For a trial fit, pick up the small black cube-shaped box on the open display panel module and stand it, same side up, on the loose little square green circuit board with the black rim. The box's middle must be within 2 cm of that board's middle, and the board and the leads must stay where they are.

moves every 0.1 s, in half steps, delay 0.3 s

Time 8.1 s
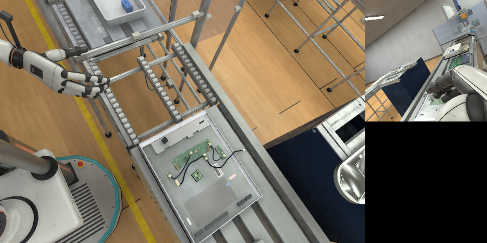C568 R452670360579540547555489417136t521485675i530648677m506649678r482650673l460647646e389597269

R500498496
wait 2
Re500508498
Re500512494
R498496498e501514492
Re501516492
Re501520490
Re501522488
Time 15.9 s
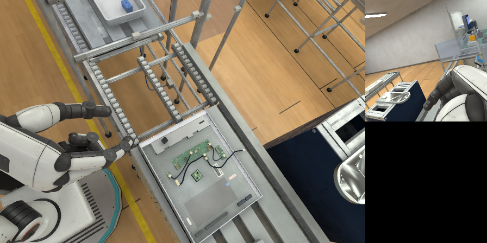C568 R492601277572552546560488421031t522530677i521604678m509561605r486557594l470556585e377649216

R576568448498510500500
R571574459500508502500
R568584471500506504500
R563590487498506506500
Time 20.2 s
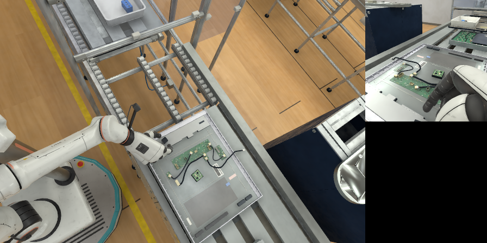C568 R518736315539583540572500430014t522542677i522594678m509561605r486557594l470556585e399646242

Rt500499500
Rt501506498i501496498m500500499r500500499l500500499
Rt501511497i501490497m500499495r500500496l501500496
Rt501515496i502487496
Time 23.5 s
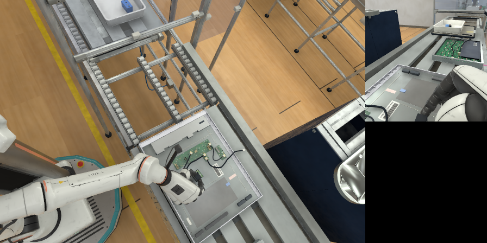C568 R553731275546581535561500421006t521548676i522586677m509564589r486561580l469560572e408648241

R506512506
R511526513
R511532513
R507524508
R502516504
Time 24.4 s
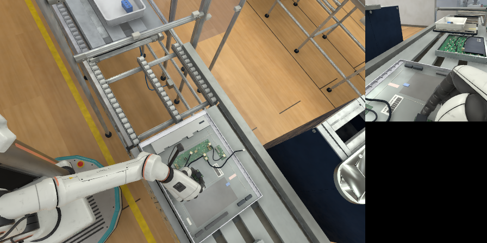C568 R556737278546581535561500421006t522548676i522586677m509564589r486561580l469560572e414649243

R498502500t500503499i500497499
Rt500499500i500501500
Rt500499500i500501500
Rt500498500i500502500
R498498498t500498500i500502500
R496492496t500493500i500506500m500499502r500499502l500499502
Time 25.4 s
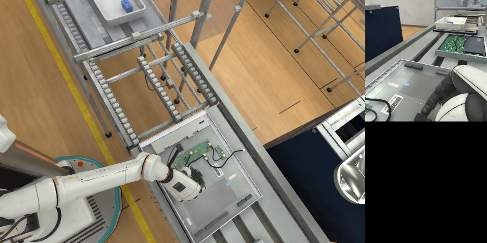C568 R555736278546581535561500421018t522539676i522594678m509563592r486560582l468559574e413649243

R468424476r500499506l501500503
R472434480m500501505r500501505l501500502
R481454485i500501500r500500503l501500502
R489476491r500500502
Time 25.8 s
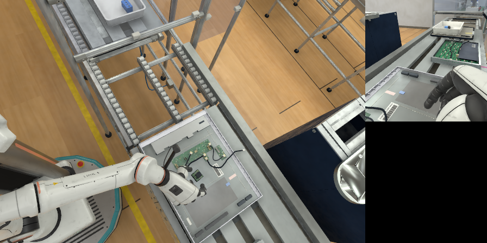C568 R550723274546581536561500421040t522524676i522609678m509561603r486556590l469556582e403647239

Rl501499501
hold
Rl500499501
hold
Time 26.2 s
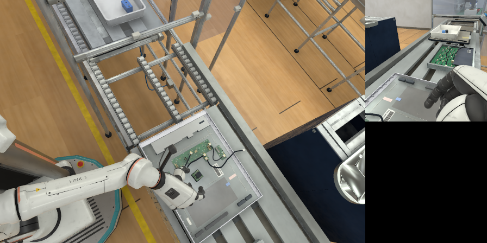C568 R547717272546581536561500421041t522523676i521610678m509562605r486557594l470556584e399646237

hold
hold
hold
hold
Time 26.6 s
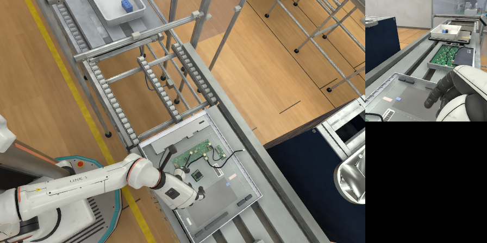C568 R547717272546581535561500421041t522523676i521610678m509562605r486557594l469555585e399646237

hold
hold
hold
hold
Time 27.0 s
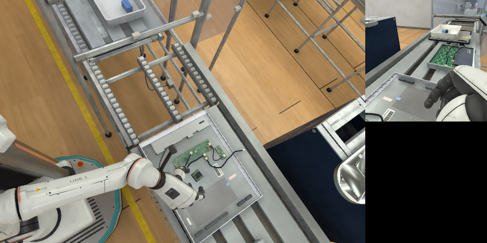C568 R547717272546581535561500421041t522523676i521610678m509562605r486557594l469555585e399646237

done
